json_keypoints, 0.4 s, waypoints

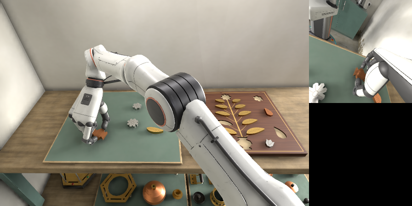R 398 557 26, 0 -1 -100, -99 13 0, 26, tips 23 32 156, 24 97 156, 9 61 95, -14 57 85, -30 57 77. Base. Camera -35 213 605, 74 19 -65, 22 -97 -4
{"arm": {"points": [397.7, 557.4, 145.7, 420.8, 553.8, 25.9, 375.6, 559.5, 25.6], "thumb": [23.5, 32.3, 156.1], "index": [23.7, 97.2, 156.5], "middle": [9.1, 61.2, 95.4], "ring": [-13.8, 57.3, 85.2], "little": [-29.9, 57.0, 76.7]}, "base": [0.0, 0.0, 0.000]}

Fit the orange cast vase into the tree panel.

{"arm": {"points": [398.0, 557.6, 156.9, 413.7, 555.0, 37.0, 383.3, 558.8, 36.9], "thumb": [24.2, 47.7, 150.1], "index": [26.0, 82.2, 150.5], "middle": [9.1, 62.4, 89.8], "ring": [-13.8, 58.5, 80.9], "little": [-30.3, 58.5, 72.6]}, "base": [-0.1, 0.1, 0.000]}
